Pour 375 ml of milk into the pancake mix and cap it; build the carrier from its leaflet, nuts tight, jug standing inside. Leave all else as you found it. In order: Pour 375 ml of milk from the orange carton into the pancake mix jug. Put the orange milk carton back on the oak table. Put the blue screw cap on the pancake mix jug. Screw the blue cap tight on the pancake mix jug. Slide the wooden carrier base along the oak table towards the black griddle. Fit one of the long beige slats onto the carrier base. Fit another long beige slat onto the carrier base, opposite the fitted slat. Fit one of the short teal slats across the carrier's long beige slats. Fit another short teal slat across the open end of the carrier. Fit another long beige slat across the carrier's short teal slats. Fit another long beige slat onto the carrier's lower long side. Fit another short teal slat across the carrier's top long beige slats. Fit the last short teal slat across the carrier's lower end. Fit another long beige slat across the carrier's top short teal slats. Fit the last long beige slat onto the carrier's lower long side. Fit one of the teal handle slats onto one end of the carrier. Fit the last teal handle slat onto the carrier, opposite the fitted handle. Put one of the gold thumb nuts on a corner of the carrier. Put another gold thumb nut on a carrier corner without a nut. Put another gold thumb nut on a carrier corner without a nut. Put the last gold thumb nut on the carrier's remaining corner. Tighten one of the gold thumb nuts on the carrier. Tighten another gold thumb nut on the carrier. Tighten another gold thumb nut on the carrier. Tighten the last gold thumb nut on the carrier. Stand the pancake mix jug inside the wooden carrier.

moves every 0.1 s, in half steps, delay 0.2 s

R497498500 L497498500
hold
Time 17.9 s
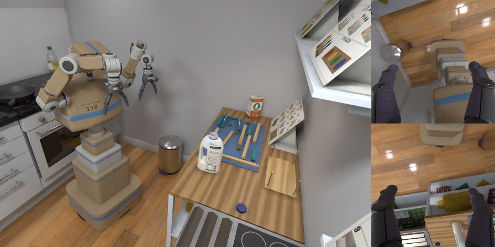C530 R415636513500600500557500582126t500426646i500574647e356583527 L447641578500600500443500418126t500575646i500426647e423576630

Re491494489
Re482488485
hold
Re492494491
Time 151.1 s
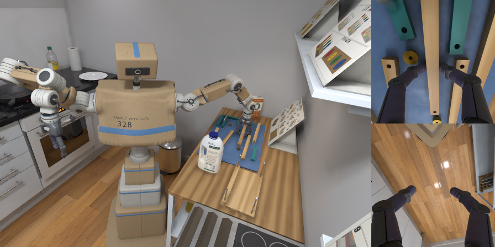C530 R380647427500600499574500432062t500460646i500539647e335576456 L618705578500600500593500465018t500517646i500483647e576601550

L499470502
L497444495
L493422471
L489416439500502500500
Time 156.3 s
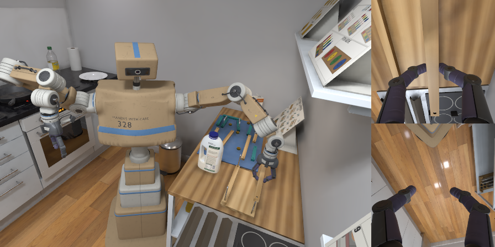C530 R380647427500600499574500432062t500460646i500539647e334576456 L606681440500600501591500459015t500515644i500484646e570590484

L499540502502500501500
L499552502
L499550502
L497548503
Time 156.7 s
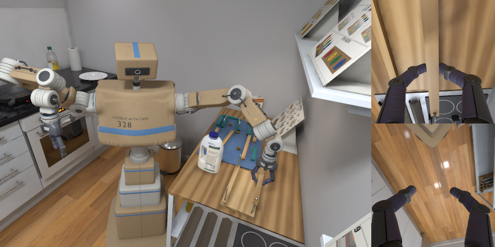C530 R380647427500600499574500432062t500460646i500539647e334576456 L606686440499600502591501459015t500515644i500484646e570593483

L497548503
L497548503
L497548503
L499532502
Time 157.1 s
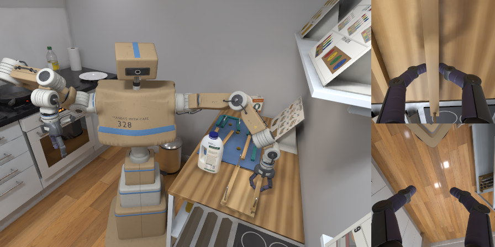C530 R380647427500600499574500432062t500460646i500539647e334576456 L606697440499600502591501459015t500515644i500484646e572599481

L499516502
hold
hold
hold
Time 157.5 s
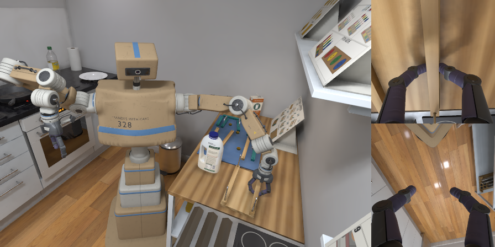C530 R380647427500600499574500432062t500460646i500539647e334576456 L606704440499600501591501459015t500515644i500484646e573604480

Lt500477489i500536479
L497496500t500492497i500514495
Lt500501500i500499500
Lt500503500i500497500
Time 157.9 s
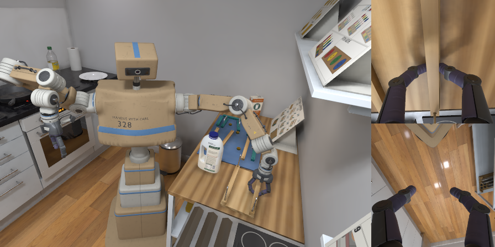C530 R380647427500600499574500432062t500460646i500539647e334576456 L606704440499600501591501459015t500516644i500484646e573604480

Lt500504500i500495500
Lt500506500i500493500
L497496503t500507501i500493501
L497492503t500504501i500493501
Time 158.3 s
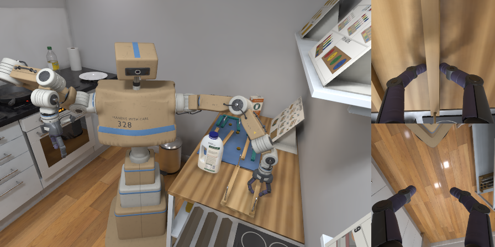C530 R380647427500600500574500432062t500460646i500539647e334576456 L606704440499600501591501459023t500520645i500481646e573604480

L499470504i500494501
L508446506i500498500
L536436522i500501500
L566442540500498500500
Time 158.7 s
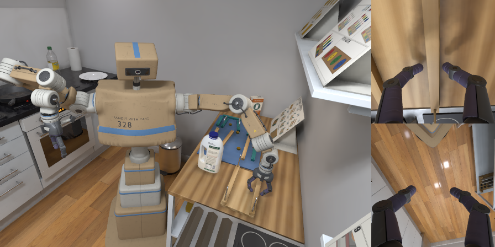C530 R380647427500600500574500432062t500460646i500539647e334576456 L606700440499600501591501459035t500525646i500473647e573603480

L593460554i500502500
L602478562500498500500
L600490571
L594492578498498499500
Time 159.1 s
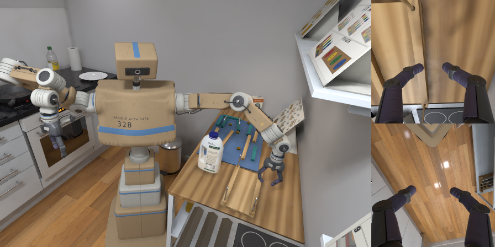C530 R380647427500600499574500432062t500460646i500539647e334576456 L621690449499600501592501460033t500525646i500475646e574601483

L579492592e528542539
L566490605500498497500e530520554
L544490615
L522490620498498499500
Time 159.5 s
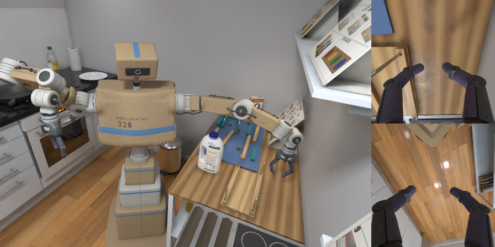C530 R380647427500600500574500432062t500460646i500539647e334576456 L640689466499600501592502461033t500525646i500475646e579611488

L499490622498498499500
L481490622500498497500
L463492623501498498500
L451494621
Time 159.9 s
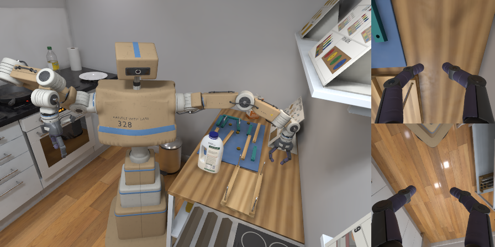C530 R380647427500600500574500432062t500460646i500539647e334576456 L644688490499600499593500462033t500525646i500475646e583606502

L442492613503498500500
L436492608
L440494593502498501500e470456564
L451494574502498501500e475468542
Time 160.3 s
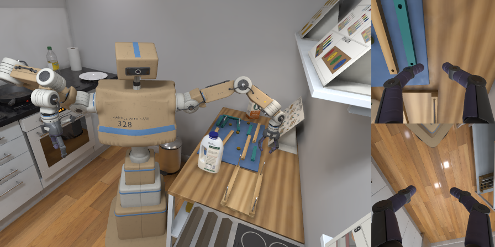C530 R380647427500600500574500432062t500460646i500539647e334576456 L634688513500600499593499464033t500525646i500475646e581593522

L471494544e485482521
L487496515e495494506
Le500500497
hold
